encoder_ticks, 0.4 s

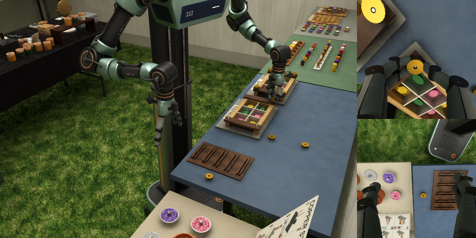R joints -28 33 132 29 -98 -91, 269 -309 192, 0 0 -100, -38 92 0, 126, tips 0 -75 146, 12 74 147, -12 74 147. L joints -29 28 110 25 -79 165, 260 353 76, 0 0 -100, 91 -41 0, 19, tips 0 18 145, 12 -18 146, -12 -18 146. Torso joints 931. Base. Camera 1067 -865 881, -67 51 -55, 62 78 -4
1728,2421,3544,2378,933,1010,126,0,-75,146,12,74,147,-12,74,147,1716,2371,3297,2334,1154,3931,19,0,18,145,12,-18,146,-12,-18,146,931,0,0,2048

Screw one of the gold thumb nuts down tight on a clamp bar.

1728,2420,3545,2378,933,1010,126,0,-75,146,12,74,147,-12,74,147,1715,2367,3298,2328,1153,3394,4,0,7,141,12,-9,143,-12,-8,143,931,0,0,2048
